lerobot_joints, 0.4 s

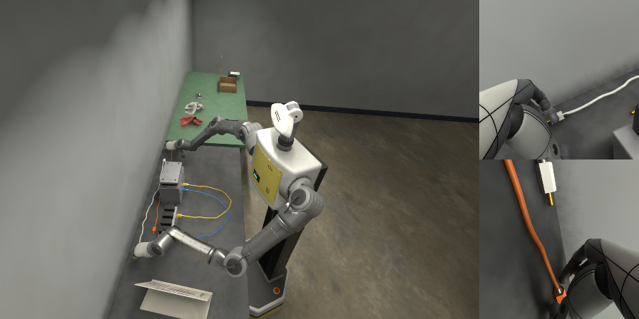R joints 2 69 -52 50 -13 -27 80, 356 -909 866, -27 -66 -70, 93 -38 0, 18, tips 16 27 122, 17 74 123, 7 47 80, -11 43 71. L joints 41 8 -49 69 27 -50 37, 691 -82 908, -10 -24 -97, -92 39 0, 20, tips 15 -25 122, 17 -76 123, 7 -47 80, -11 -44 71. Torso joints 915. Base. Camera 642 624 2108, -39 -65 -65, -90 43 10
{"right_j1.pos": 1.8, "right_j2.pos": 68.6, "right_j3.pos": -52.2, "right_j4.pos": 49.7, "right_j5.pos": -12.9, "right_j6.pos": -27.2, "right_j7.pos": 80.4, "right_grip.pos": 17, "right_thumb_x.pos": 15.8, "right_thumb_y.pos": 26.6, "right_thumb_z.pos": 121.5, "right_index_x.pos": 17.4, "right_index_y.pos": 74.1, "right_index_z.pos": 122.8, "right_middle_x.pos": 7.0, "right_middle_y.pos": 47.0, "right_middle_z.pos": 80.0, "right_ring_x.pos": -10.7, "right_ring_y.pos": 43.3, "right_ring_z.pos": 71.1, "left_j1.pos": 40.9, "left_j2.pos": 7.6, "left_j3.pos": -49.3, "left_j4.pos": 68.6, "left_j5.pos": 27.3, "left_j6.pos": -49.8, "left_j7.pos": 37.4, "left_grip.pos": 20, "left_thumb_x.pos": 15.5, "left_thumb_y.pos": -24.9, "left_thumb_z.pos": 122.3, "left_index_x.pos": 17.2, "left_index_y.pos": -76.5, "left_index_z.pos": 123.3, "left_middle_x.pos": 7.1, "left_middle_y.pos": -46.5, "left_middle_z.pos": 79.9, "left_ring_x.pos": -10.8, "left_ring_y.pos": -43.7, "left_ring_z.pos": 71.0, "t1.pos": 914.6, "forward.pos": 0.0, "left.pos": 0.0, "turn_left.pos": 0.0}

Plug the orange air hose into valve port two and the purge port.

{"right_j1.pos": 1.9, "right_j2.pos": 68.0, "right_j3.pos": -52.0, "right_j4.pos": 48.8, "right_j5.pos": -13.6, "right_j6.pos": -26.8, "right_j7.pos": 80.7, "right_grip.pos": 18, "right_thumb_x.pos": 16.2, "right_thumb_y.pos": 28.2, "right_thumb_z.pos": 122.3, "right_index_x.pos": 17.5, "right_index_y.pos": 74.2, "right_index_z.pos": 123.9, "right_middle_x.pos": 6.5, "right_middle_y.pos": 47.0, "right_middle_z.pos": 80.2, "right_ring_x.pos": -10.7, "right_ring_y.pos": 43.9, "right_ring_z.pos": 71.4, "left_j1.pos": 40.9, "left_j2.pos": 7.5, "left_j3.pos": -49.3, "left_j4.pos": 68.4, "left_j5.pos": 27.3, "left_j6.pos": -49.7, "left_j7.pos": 37.3, "left_grip.pos": 20, "left_thumb_x.pos": 15.7, "left_thumb_y.pos": -25.7, "left_thumb_z.pos": 122.3, "left_index_x.pos": 16.4, "left_index_y.pos": -76.7, "left_index_z.pos": 123.3, "left_middle_x.pos": 7.1, "left_middle_y.pos": -46.9, "left_middle_z.pos": 79.1, "left_ring_x.pos": -10.8, "left_ring_y.pos": -43.8, "left_ring_z.pos": 70.2, "t1.pos": 914.5, "forward.pos": -0.1, "left.pos": 0.1, "turn_left.pos": 0.0}
